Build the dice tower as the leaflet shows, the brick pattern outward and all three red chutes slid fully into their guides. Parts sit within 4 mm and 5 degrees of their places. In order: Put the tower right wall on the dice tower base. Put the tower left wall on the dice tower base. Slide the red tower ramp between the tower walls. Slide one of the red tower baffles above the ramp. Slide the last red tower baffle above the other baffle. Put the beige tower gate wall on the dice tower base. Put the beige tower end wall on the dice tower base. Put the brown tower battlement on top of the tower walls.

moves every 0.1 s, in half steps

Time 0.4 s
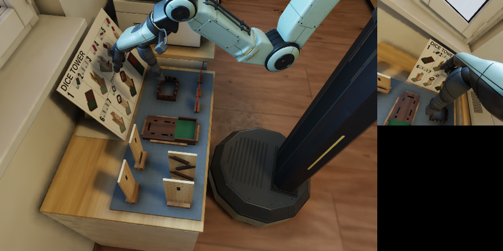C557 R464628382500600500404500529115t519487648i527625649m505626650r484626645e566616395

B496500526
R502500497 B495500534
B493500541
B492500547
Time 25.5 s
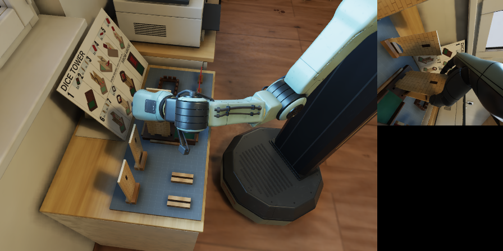C557 R476650367508573568401500512050t519509649i519602650m508554575r486551568e571637365

R499508502
hold
hold
R499500497503500499500
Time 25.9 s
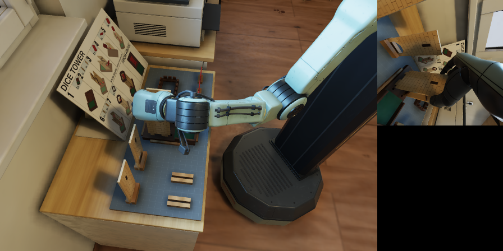C557 R476651367508573568401500512050t518509649i519602650m508554575r486551568e572637366

R500494496506500501500
R499494497506500501500
hold
hold
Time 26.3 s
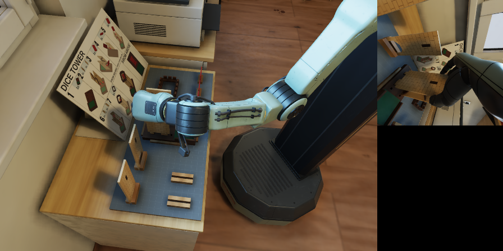C557 R475650366507571570401499512050t519509649i520602650m508554575r486551568e572637365

hold
hold
hold
R501500498
R501504498
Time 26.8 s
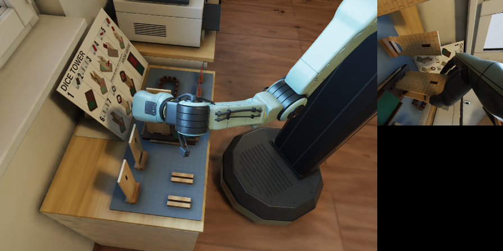C557 R476650366507571570401499512050t519509649i520602650m508554575r486551568e572637365

R500510500
R500512500
R500510500
R500510500
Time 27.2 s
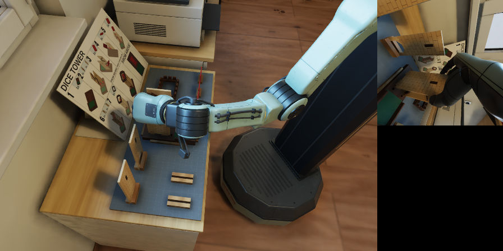C557 R476652366507571570401499512050t519509649i520602650m508554575r486551568e572637365

R500510500
R500508500
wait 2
Rt501518499i501484499r500501499
R500502500t500507500i500494500r500501500
Rt500499500i500501500r500499500
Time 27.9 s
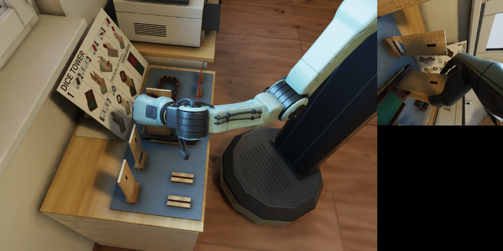C557 R476654366507571570401499512051t519509649i519603650m508554575r486552568e573638366

Rr500499501
Rt501499500
Ri501500500
Rt500498500i500502500
Rt500494500i500506500m500499503r500499503
Rt500493500i500507500m500499507r500499506
Rt500496500i500504500m500501508r500499507
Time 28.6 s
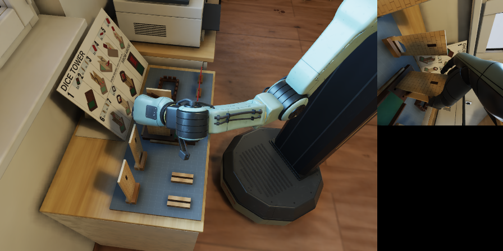C557 R476654366507571570401499512060t519502649i520610650m508553579r487550571e573638366

Rm500500507r500499507
Rt500501500m500500506r500499505
Rm500499505
Rm500499504r500500502
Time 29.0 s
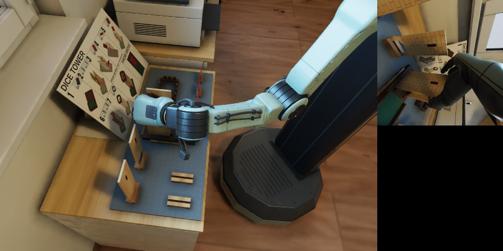C557 R476654366507571570401499512062t519501649i520611650m508553587r487548579e573638366

hold
Rm500500501
hold
hold
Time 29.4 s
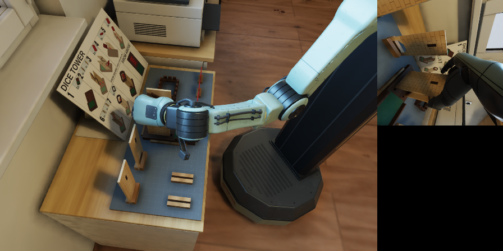C557 R476654366507571570401499512061t519501649i520611650m508552590r487549580e573638366

R500474496
R500448493
R499430490
R501426491498498499500t501502500i500497500
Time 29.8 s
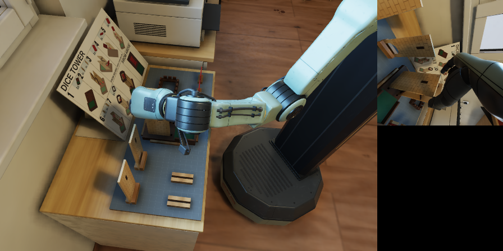C557 R476642365507571570401499511061t519501649i520611650m508552590r487549580e570636363

R508438498497494498500
R517458510495488497500t500508501i500491501m500500498r500500498
R530480528488480497500t500503500i500497500m500501500r500499500
R540494541483474497500t500504500i500495500m500500501
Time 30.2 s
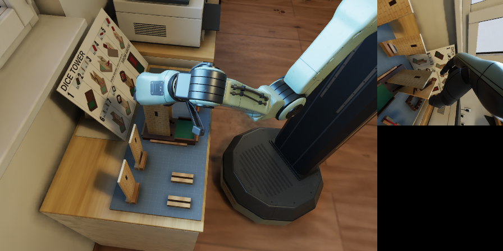C557 R480635368500576565400501499053t520507649i520604650m508553589r487548579e571637365

R549500554480468495500t500502500i500497500m500500501r500500501
R553502559478462494500t500504500i500496500
R553506559477460495500t500504500i500495500
R554510554480462497500
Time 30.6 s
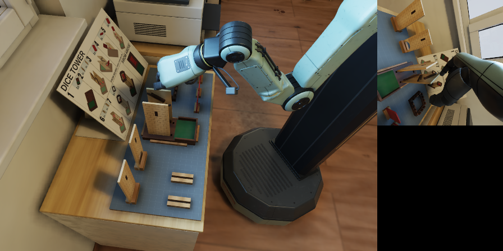C557 R491636380485586549405501469046t520511649i520599650m508553590r487548580e584644379

R551514550483464497500t500504500
R547524545489460498500t500501500
R546534543496456502500t500506500i500493500m500500498r500500499
R546540536500456507500t499500500i500499500m500499500r500500501
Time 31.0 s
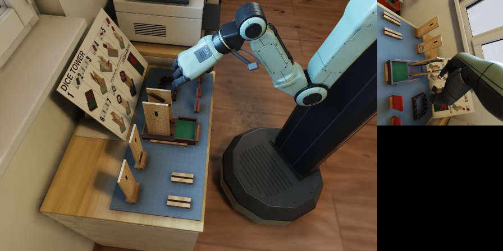C557 R501642389470588537420498440040t520515649i520594650m508553589r487548579e600647387

R543546529504456512500t500502500i500499500m500500501r500500501
R539552524508456514500i500503500m500500501r500500501
R537554523510456513500
R534552521510458513500r500500499
